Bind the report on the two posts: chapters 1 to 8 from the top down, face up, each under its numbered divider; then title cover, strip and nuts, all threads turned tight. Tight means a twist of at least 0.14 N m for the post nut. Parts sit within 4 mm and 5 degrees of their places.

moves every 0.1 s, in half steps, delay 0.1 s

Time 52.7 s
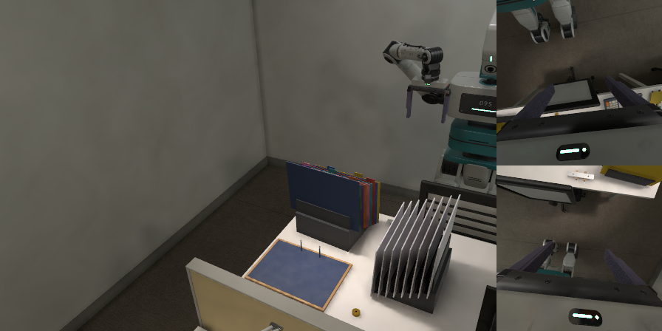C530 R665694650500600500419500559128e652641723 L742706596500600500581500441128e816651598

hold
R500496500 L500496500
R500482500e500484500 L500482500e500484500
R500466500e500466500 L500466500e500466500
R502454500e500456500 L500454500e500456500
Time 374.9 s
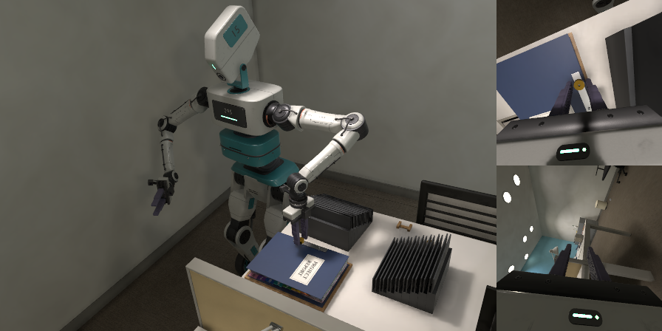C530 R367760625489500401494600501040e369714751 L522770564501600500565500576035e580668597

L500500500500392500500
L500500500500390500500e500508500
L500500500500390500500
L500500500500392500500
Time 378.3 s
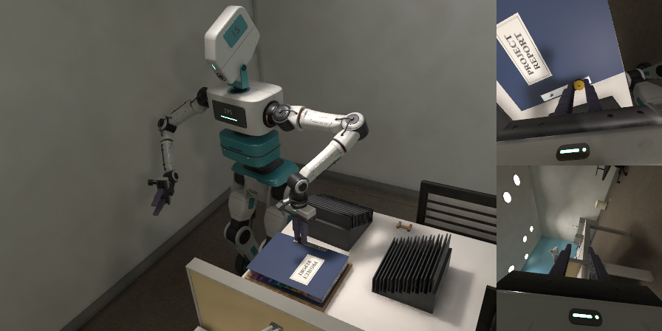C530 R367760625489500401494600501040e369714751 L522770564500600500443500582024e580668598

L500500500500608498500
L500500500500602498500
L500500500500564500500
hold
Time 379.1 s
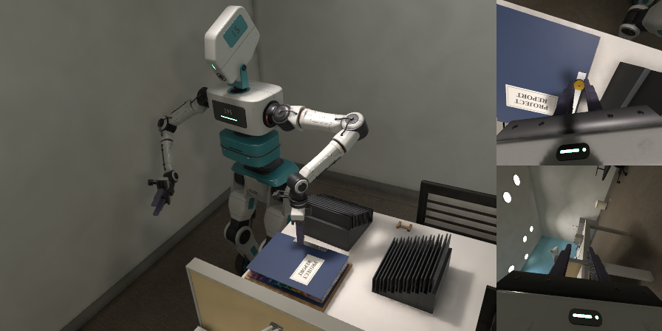C530 R367760625489500401494600501040e369714751 L522770564500600500520500598024e580668598

L500500500500544500500
L500500500500552500500
L500500500500552500500e504506503
L500500500500540500500
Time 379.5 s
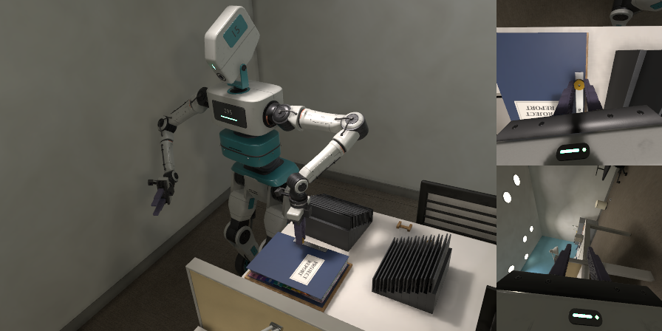C530 R367760625489500401494600501040e369714751 L522770564500600500549500587024e580668597

L500500500500500500500
hold
hold
hold
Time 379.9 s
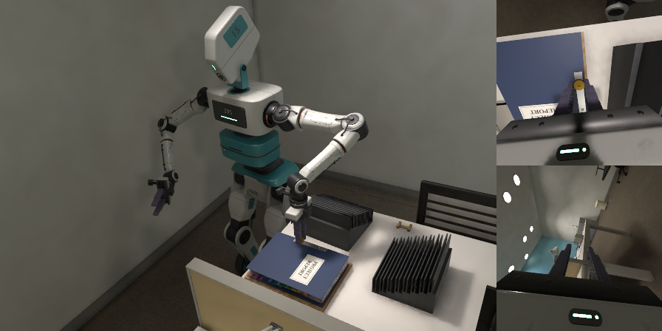C530 R367760625489500401494600501040e369714751 L522770564500600500554500584024e580669598

hold
L500500500500502500500
L500500500500520500500
L500500500500540500500
L500500500500500500500
hold
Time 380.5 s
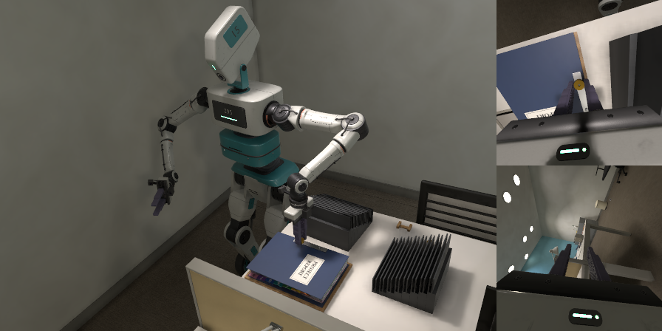C530 R367760625489500401494600501040e369714751 L522770564500600500565500576025e580668598

hold
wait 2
L500500500500502500500
L500500500500522500500
L500500500500544500500
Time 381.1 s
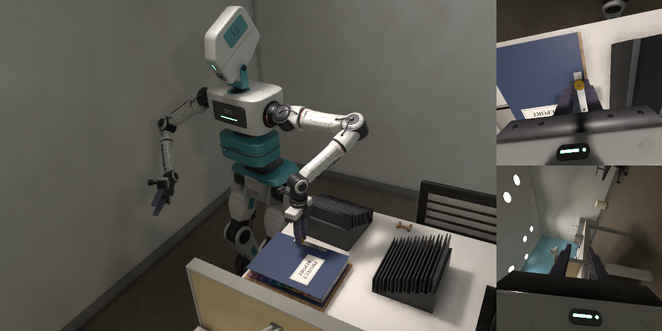C530 R367760625489500401494600501040e369714751 L522770564500600500561500579024e580668598

L500500500500498500500
hold
hold
hold
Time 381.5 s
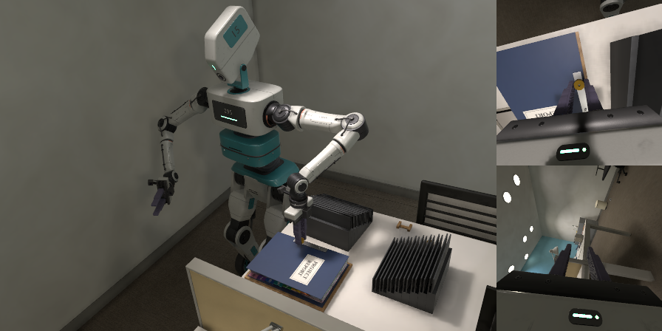C530 R367760625489500401494600501040e369714751 L522770564500600500563500578024e580668598

hold
L500500500500524500500
L500500500500548500500
L500500500500556500500
L500500500500554500500
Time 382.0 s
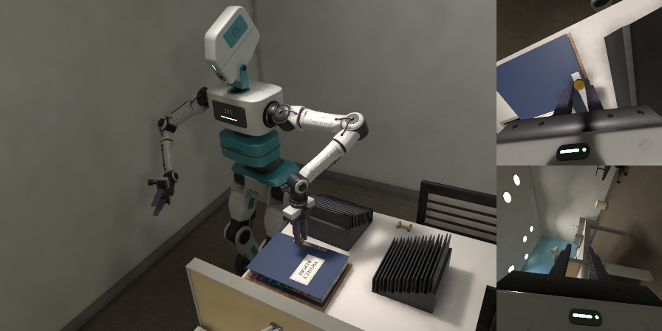C530 R367760625489500401494600501040e369714751 L522770564500600500578500562026e580668598

L500500500500542500500
L500500500500526500500
L500500500500520500500
L500500500500518500500
